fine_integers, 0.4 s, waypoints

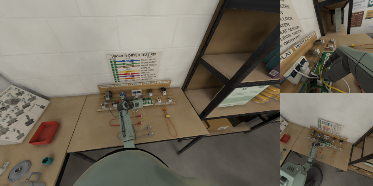R 678 -176 899, 68 -13 -72, -24 -97 -5, 2, tips 19 41 148, 21 71 150, 8 55 75, -13 52 67. Base. Head -17 46. Camera 107 -24 1627, 67 -20 -72, -29 -96 0
67780,-17567,89873,28482,-3694,11521,240,1899,4145,14798,2127,7134,14981,829,5455,7499,-1336,5208,6668,0,0,0,-2960,8001

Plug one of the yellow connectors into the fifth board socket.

69181,-17775,89173,28162,-4014,11829,0,2047,5141,14484,2245,6106,14665,826,5455,7486,-1338,5211,6660,-3,1,-2,-2957,8006
